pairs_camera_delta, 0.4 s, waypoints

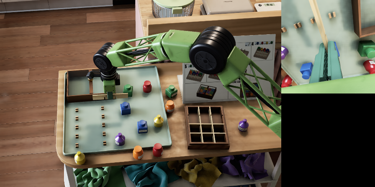R -132 21 1837, -1 69 72, -9 -72 69, 3. Base. Camera 1436, 0 -69 -72

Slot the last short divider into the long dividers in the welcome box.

position x=+152 y=+12 z=-12 rotation rx=-0.1 ry=+1.7 rz=+1.1 grip=-3 | base forward=+0 left=+0 turn_left=+0.0
